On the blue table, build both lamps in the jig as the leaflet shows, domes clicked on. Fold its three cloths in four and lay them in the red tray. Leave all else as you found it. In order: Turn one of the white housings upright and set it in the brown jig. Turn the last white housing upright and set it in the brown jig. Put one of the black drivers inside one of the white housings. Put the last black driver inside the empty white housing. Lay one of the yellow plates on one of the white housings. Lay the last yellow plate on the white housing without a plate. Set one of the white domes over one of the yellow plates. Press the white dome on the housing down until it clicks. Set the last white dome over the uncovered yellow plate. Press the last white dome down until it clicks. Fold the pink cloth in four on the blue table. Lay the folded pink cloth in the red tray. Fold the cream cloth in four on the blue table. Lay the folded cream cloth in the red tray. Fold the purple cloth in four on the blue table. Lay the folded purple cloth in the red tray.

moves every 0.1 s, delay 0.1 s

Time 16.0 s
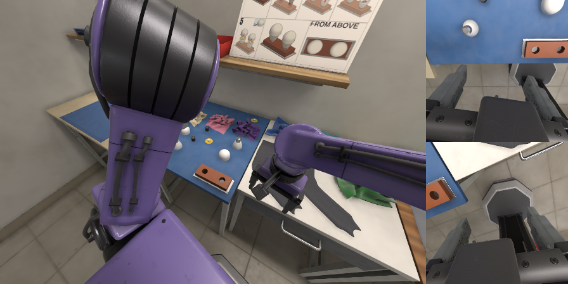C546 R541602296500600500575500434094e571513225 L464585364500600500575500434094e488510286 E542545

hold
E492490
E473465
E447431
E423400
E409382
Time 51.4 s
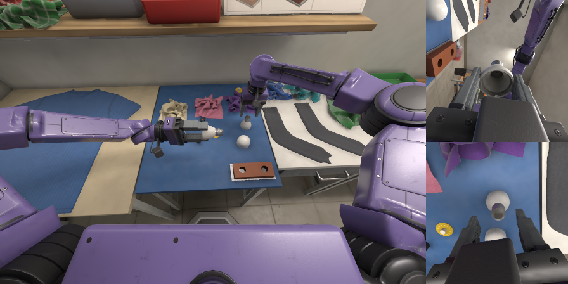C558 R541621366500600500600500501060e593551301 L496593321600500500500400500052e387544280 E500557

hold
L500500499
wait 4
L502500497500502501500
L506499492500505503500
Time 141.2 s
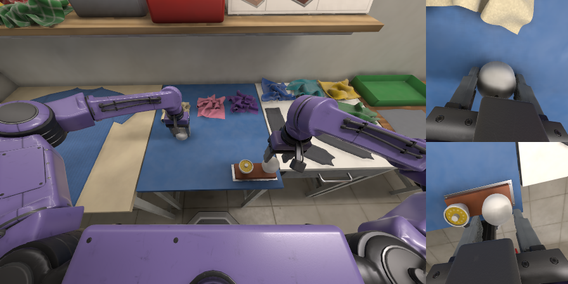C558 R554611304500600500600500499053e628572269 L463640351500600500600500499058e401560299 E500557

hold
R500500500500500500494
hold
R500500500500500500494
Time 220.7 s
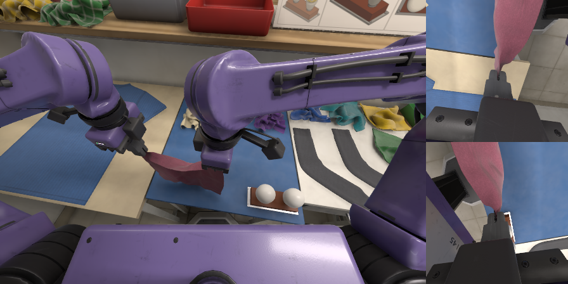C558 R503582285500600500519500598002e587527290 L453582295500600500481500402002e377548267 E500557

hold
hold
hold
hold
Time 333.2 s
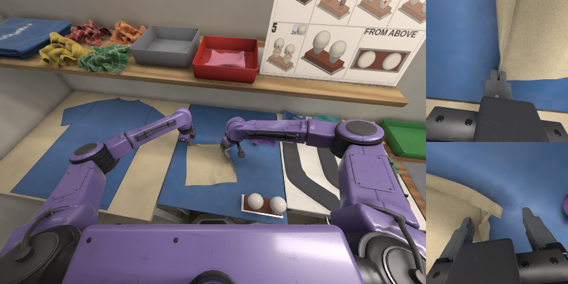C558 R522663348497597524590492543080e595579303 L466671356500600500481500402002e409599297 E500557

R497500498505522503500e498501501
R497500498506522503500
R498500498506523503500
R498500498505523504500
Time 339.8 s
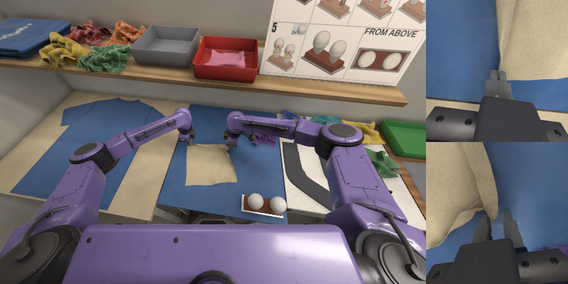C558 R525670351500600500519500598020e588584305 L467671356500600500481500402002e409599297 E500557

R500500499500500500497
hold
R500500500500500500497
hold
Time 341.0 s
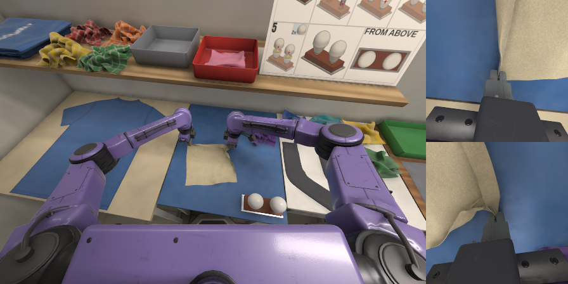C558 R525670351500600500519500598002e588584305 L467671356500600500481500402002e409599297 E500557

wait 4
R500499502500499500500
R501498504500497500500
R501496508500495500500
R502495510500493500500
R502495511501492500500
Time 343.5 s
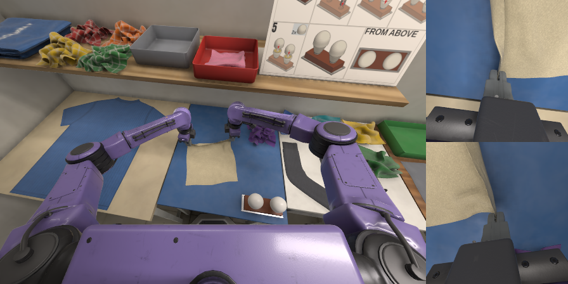C558 R526665359500600500493500600002e586583306 L467667353500600500485500401002e406598297 E500557

R502485472 L501480477500492500500e485494494
R503485469 L501481474500490500500e484492494
R502485469 L502483472499490500500e485492494
R502486468 L502485470499490500500e486492494
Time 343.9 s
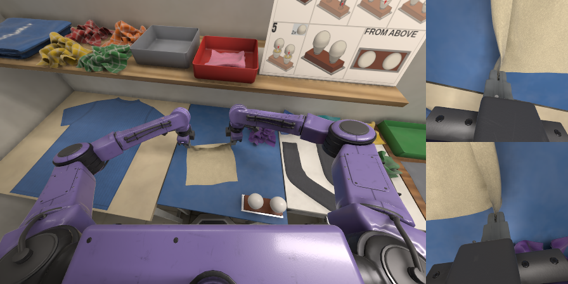C558 R527660350500600501492499600002e591580304 L467661346500600501494501400002e402596295 E500557

R502488468 L502487469499492500500e487494493
R503491467 L502489469499493500500
R503493468e516496491 L502491468499494500500
R502496467 L502495468
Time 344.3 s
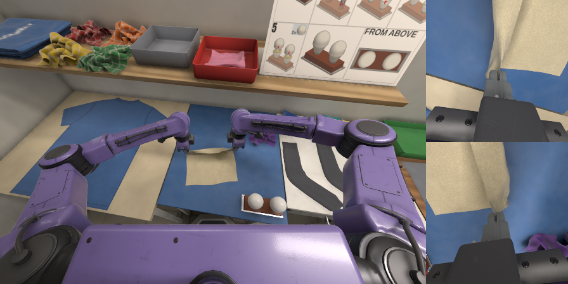C558 R528656339500600501492499600002e598577301 L468656335500600500504500400002e397594292 E500557

R502500467 L502499468500497500500
R502504467 L502503468
R503507468 L502507468e492503492
R502511468 L502510469e494508491
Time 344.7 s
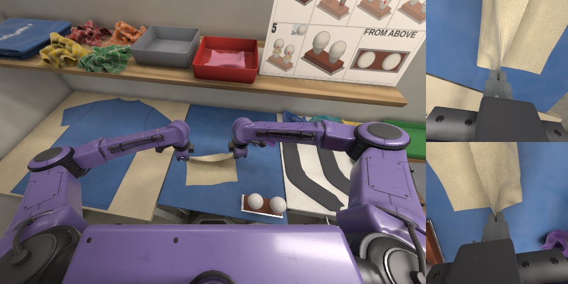C558 R529656327500600501492499600002e603576298 L469656324500600500508500400002e393592290 E500557

R502514469 L502514470
R502517471e507510494 L502517472
R502519472e504512495 L502519473
R502519476e504513495 L502519476
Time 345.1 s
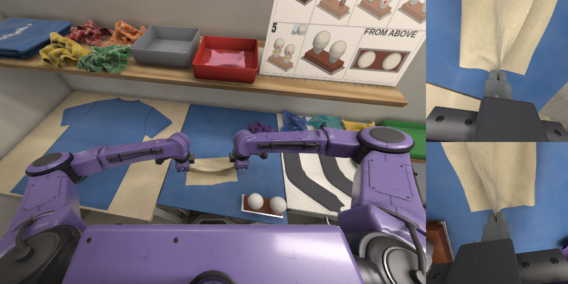C558 R529662315500600500492500600002e606579296 L470662312500600500508500400002e391596286 E500557

R502518479 L501517480
R501514484 L501515485
R501510488 L500511490
R500506493 L500506494
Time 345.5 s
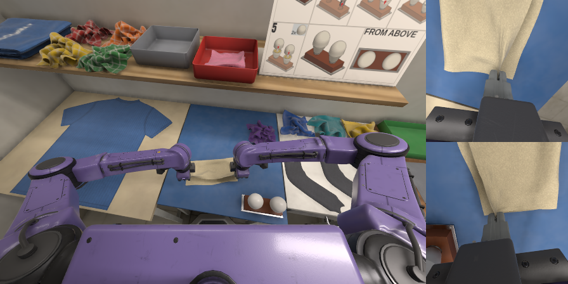C558 R530667310500600500492500600002e607582295 L470667307500600500508500400002e390598284 E500557

L500502497
hold
L500500500
hold
L500500500500500500490
R502500498 L500501497
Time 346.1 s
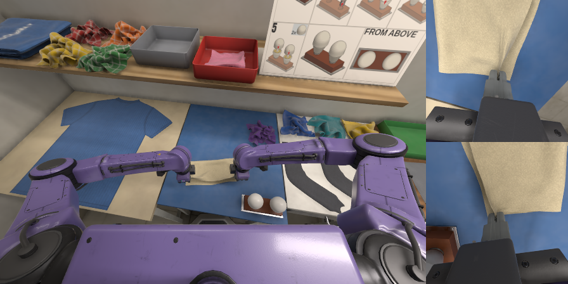C558 R530668308500600500492500600002e607582295 L470668306500600500508500400002e390599284 E500557

R503501496500500500540 L500502494500500500540
R502502496500500500540 L499502494500500500540
R501502497500500500540 L499502496500500500540
R500501499500500500529 L500501499500500500528
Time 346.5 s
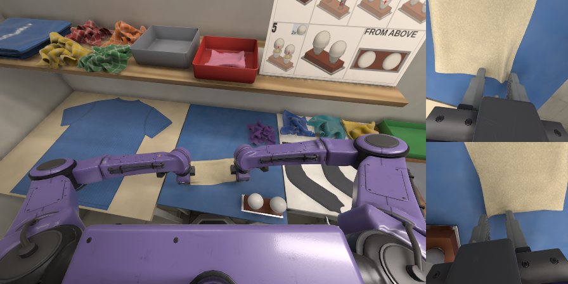C558 R531669307500600500492500600041e607582294 L470669304500600500508500400042e390599283 E500557

hold
hold
L500499500
R500497500 L500496500
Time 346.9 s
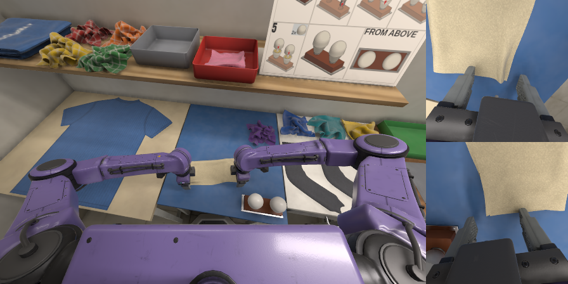C558 R531669307500600500492500600070e607582294 L470669304500600500508500400070e390599283 E500557

R500493500 L500492500
R500485500 L500486500e498495501
R500481500 L500481500e498494501
R500484500 L500484499
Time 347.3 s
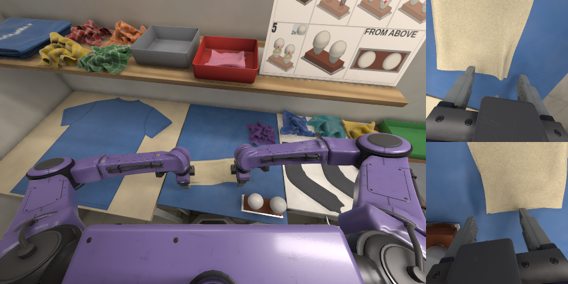C558 R531665307500600500492500600070e608580294 L470665304500600500508500400070e389597284 E500557

hold
hold
hold
R505493502500503500466 L502500501500498500469
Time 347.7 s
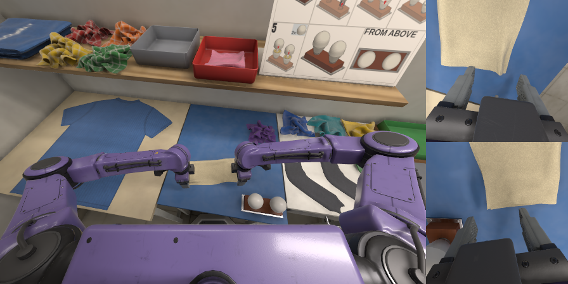C558 R531663307500600500492500600070e608579294 L470663304500600500508500400070e389597284 E500557

R511484505500506500500 L505500502500495500500
R520473509500510500500e520485484 L510499503500490500500
R527467512500513500500e525483478 L513499504500487500500
R535467511500513500500e528485471 L517498505500484501500
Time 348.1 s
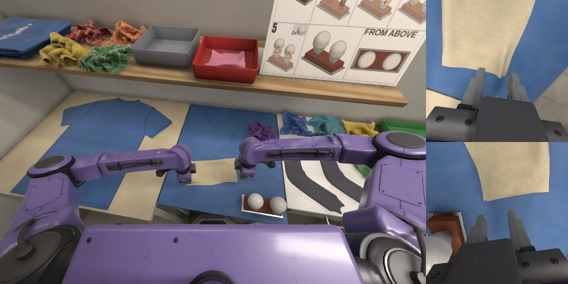C558 R536655310500600500502500600036e614575289 L473663305500600500517500402039e391597286 E500557

R540471509500511500500 L519498505500482500500
R545478505499508500500 L520497506500481500500
R548483503499506500500 L520498507500480500500e518503513
R550486501499505500500 L520498506500480500500e518504512
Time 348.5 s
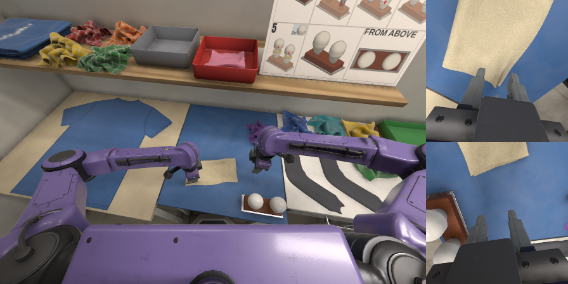C558 R551646312500600500514500599036e624571276 L479662307500600500539500408039e397597291 E500557

R550487501500504499500 L520498506500480500500
R543489501500504499500 L520498506500480500500
R533492500500503499500 L520498506500480500500
R519495500 L520498507500480500500e520501511
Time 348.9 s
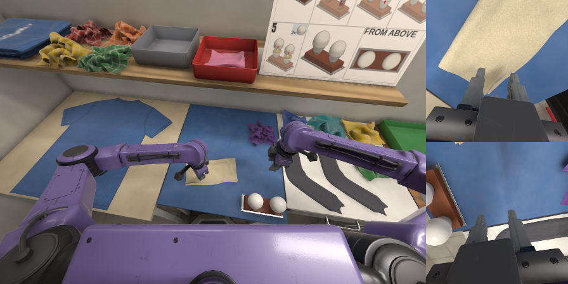C558 R567642313500600500519500598036e631571261 L486661309499600500560500420039e404598296 E500557

L520498507500480500500
L522499507500480500500
L524500507500480500500
L526501506500480500500e525501510
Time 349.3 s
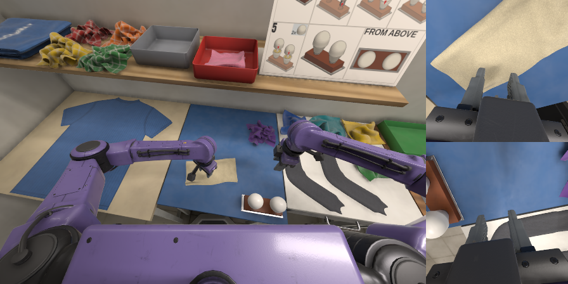C558 R569641313500600500519500598036e632571259 L494661312499600499578500438039e412598300 E500557

L527501506501480500500e525502509
L527501506501480500500e526502508
L527501507501480500500e526501507
L527500507500480500500e526501506
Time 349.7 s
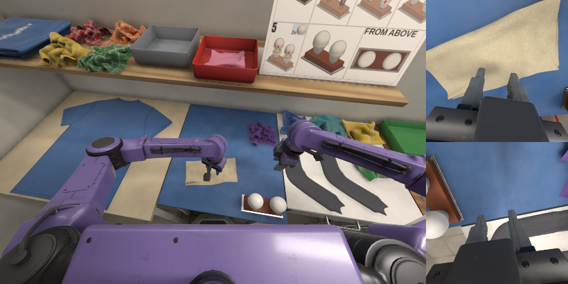C558 R569641313500600500519500598036e632571259 L502661314499600500590501456039e419598302 E500557

L527500507500480499500
L527501507500480499500
L527501507501480500500
L527501507501481500500e528500503
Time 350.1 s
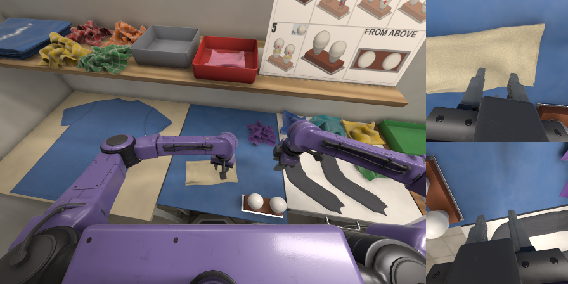C558 R569642313500600500519500598036e632571259 L512662316499600499598500479039e428598304 E500557

L527502506500481500500
L525506505500484499500
L522511504500488499500
L517515503
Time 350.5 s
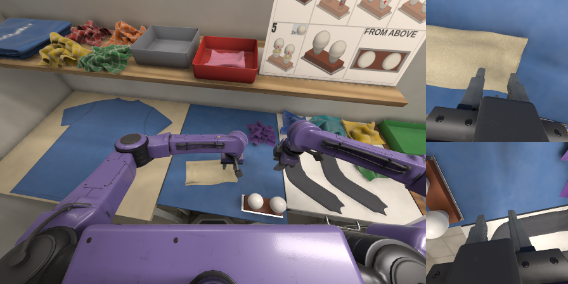C558 R569641313500600500519500598036e632571259 L521663318499600499600501501039e438598305 E500557

L512516501500497500500
L507511500
hold
hold
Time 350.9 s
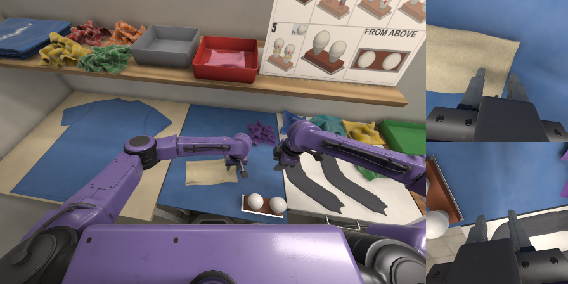C558 R569641313500600500519500598036e632571259 L525668319499600499600501505039e444600304 E500557

hold
L500504501501500500500e501505498
L501509501501500501500e504507497
L501512501e505506497
L501510500e504505497
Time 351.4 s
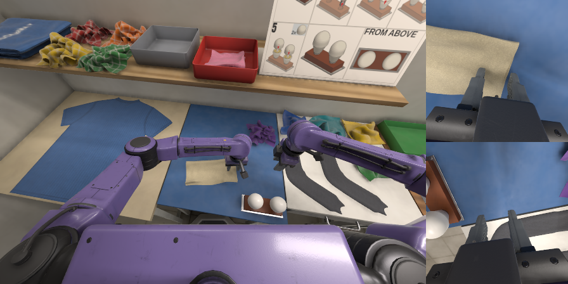C558 R569641313500600500519500598036e632571259 L526670319499600500600501505039e445601304 E500557

L500508500
L500506500
L500505500
L500504500500500500494
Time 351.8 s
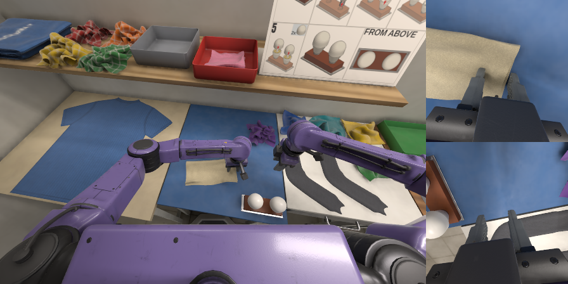C558 R569642313500600500519500598036e632571259 L526673319498600500600502505039e446603303 E500557

L499503500
L498503500500500500496
L498503500
L498503500500500500496
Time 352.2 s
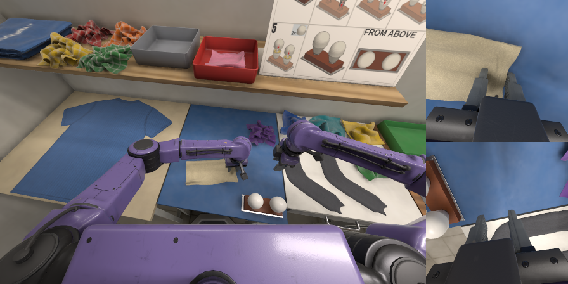C558 R569642313500600500519500598036e632571260 L525673320498600500600502505030e446602303 E500557

L497503500
L496503500500500500495
L496503500
L496503500
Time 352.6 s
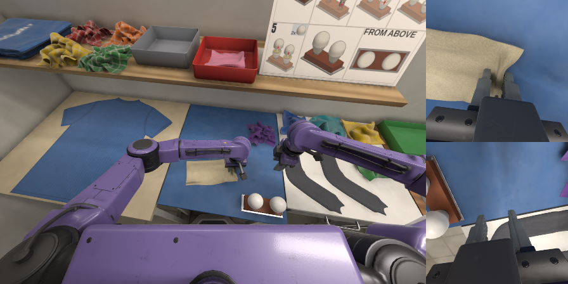C558 R569642313500600500519500598036e632571260 L525673319498600500600502505021e445602303 E500557

hold
hold
hold
L498503500500500500503
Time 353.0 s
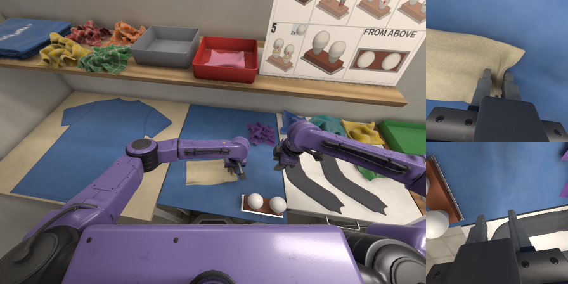C558 R569642313500600500519500598036e632571260 L524673319498600500600502505021e444602303 E500557

L498503500500500500503
hold
L498503500500500500497
hold
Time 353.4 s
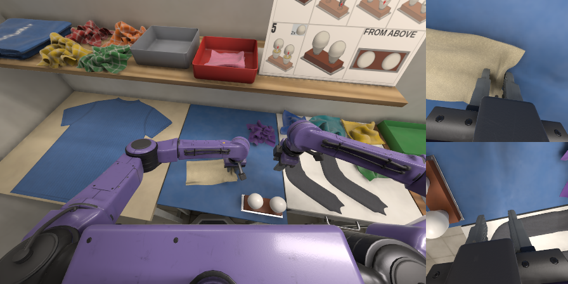C558 R569642313500600500519500598036e632571260 L524673319498600501600502505021e444602303 E500557

hold
hold
L498503500500500500496
L496503500
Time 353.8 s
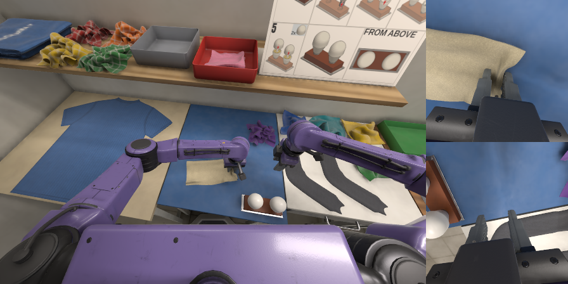C558 R569642313500600500519500598036e632571260 L524673319498600501600502505017e444602303 E500557

L496504500500500500496
L495504500
L496504499500500500497
L495504499
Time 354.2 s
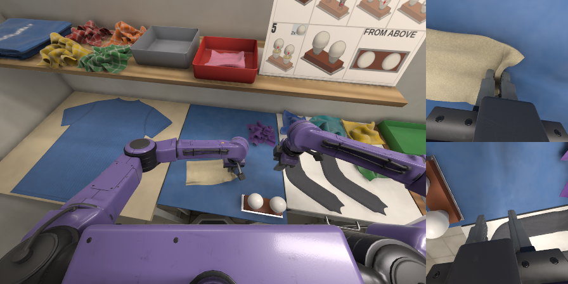C558 R569642313500600500519500598036e632571260 L523673319498600501600502505011e443602304 E500557

L495504500499500500497
L494504500
L495504500500499501497
hold
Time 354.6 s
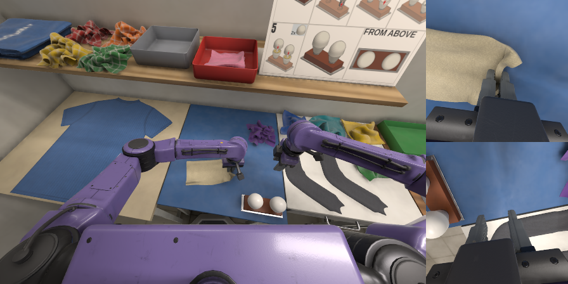C558 R569642313500600500519500598036e632571260 L522673319499600500600501505010e441602304 E500557

L497504500500500501500
hold
hold
hold
L497499500500499499500e495504499
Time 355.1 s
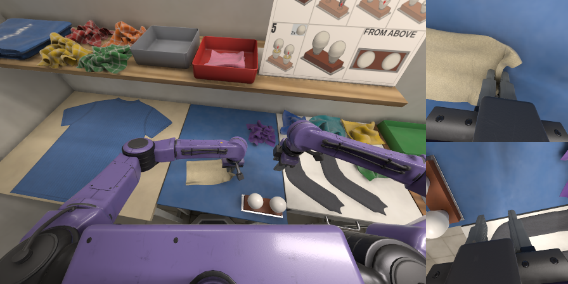C558 R569642313500600500519500598036e632571260 L522673319498600500600502505010e441602304 E500557

L495495500500499498500
L493487499500498496500
L490480499500499494500
L488473498501499492500e469493501
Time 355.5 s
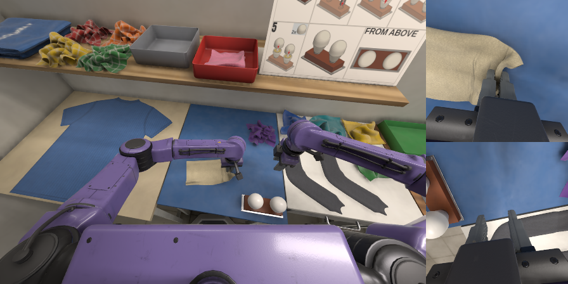C558 R569641313500600500519500598036e632571259 L520671319500600500600500506010e439602303 E500557

L484471499501500491500e464494499
L482472499501500490500
L479475499500500489500
L476480498500500488500
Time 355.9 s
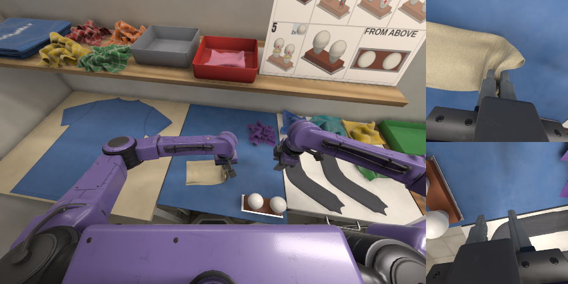C558 R569641313500600500519500598036e632571259 L515660318513599502599487507010e423599303 E500557

L472484498500500488500e452501483
L470487498501500488500e451503478
L470488498501500488500e454503475
L471491498500500487500e455502472
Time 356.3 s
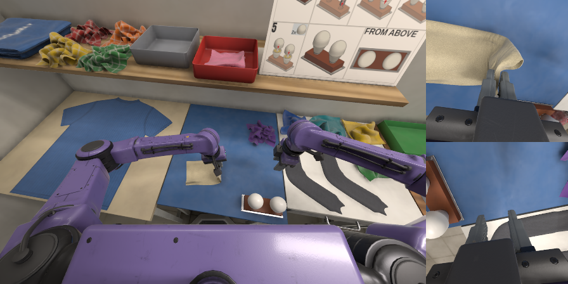C558 R569641313500600500519500598036e632571259 L506655318526597503596474507010e410599298 E500557

L473493498500500487500e458501470
L475499499501500487500e462501469
L478504499501500488500e467503469
L479508499501500488500
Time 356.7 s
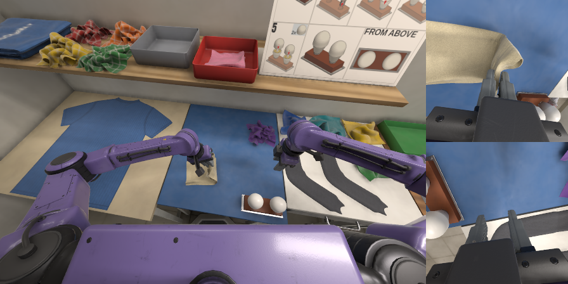C558 R569641313500600500519500598036e632571259 L497652317541591503591459506010e395600288 E500557

L480509499500500488500
L480509498500500487500
L481509498500500487500
L481510498501500487500
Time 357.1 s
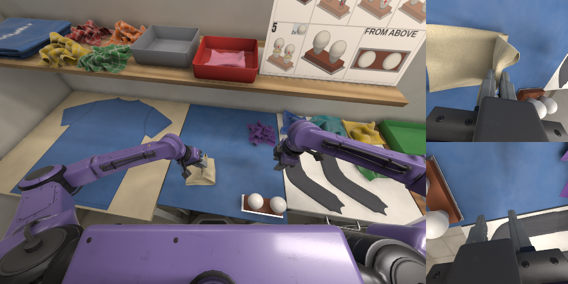C558 R569641313500600500519500598036e632571259 L489655317555583504583444506010e383599275 E500557

L481511499501500487500
L483513499501500487500
L484515499501500487500
L485517499501500487500
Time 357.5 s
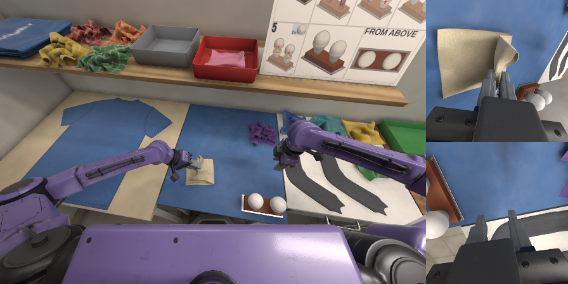C558 R569641313500600500519500598036e632571259 L482659316568573505573432505010e378598266 E500557

L486517499501500488500
L487515500501500489500
L488513500501500490505
L490511500501500492500e499507488
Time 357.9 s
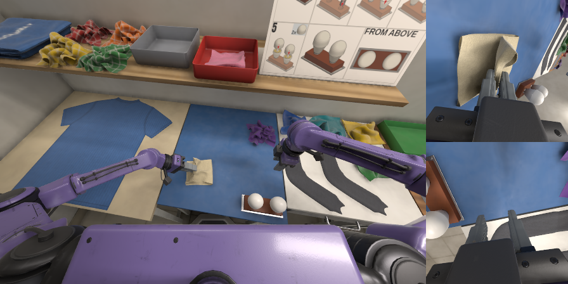C558 R569641313500600500519500598036e632571259 L477665316578563506562422505011e376599261 E500557

L493508499501500494500e500507490
hold
hold
hold
